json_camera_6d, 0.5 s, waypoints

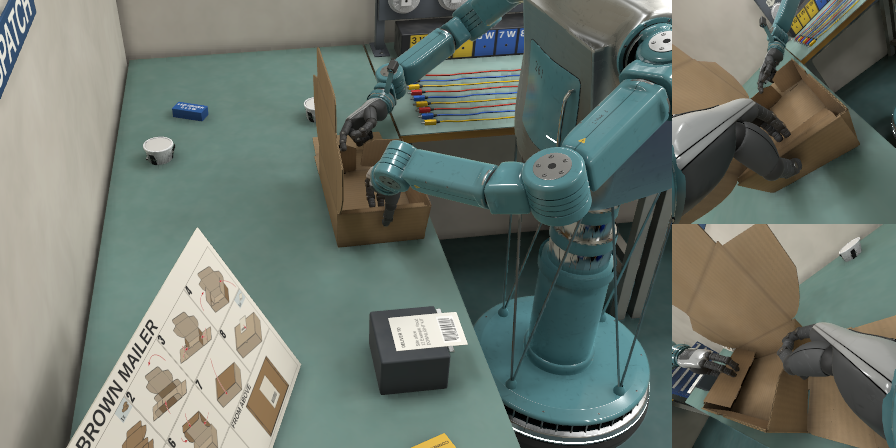R 77 -176 1786, 25 70 -67, -95 31 -3, 0, tips 33 78 94, 29 109 122, 6 40 64. L 90 -25 1599, -2 74 67, 26 65 -71, 39, tips 14 -21 124, 21 -72 125, 4 -77 125. Base. Camera 1753, -1 -81 -59
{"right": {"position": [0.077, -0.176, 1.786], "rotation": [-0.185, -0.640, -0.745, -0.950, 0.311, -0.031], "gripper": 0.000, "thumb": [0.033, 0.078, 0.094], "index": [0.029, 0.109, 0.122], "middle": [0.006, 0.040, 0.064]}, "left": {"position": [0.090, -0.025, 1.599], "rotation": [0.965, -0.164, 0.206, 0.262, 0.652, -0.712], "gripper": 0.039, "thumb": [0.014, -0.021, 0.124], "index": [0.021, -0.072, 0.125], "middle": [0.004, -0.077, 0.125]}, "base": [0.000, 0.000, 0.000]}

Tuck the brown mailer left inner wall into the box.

{"right": {"position": [0.076, -0.173, 1.791], "rotation": [-0.213, -0.633, -0.744, -0.944, 0.331, -0.012], "gripper": 0.000, "thumb": [0.034, 0.079, 0.094], "index": [0.021, 0.114, 0.120], "middle": [0.006, 0.040, 0.064]}, "left": {"position": [0.090, 0.005, 1.617], "rotation": [0.981, -0.068, 0.183, 0.192, 0.486, -0.853], "gripper": 0.030, "thumb": [0.016, -0.026, 0.123], "index": [0.021, -0.072, 0.125], "middle": [0.004, -0.077, 0.125]}, "base": [0.000, 0.000, 0.000]}
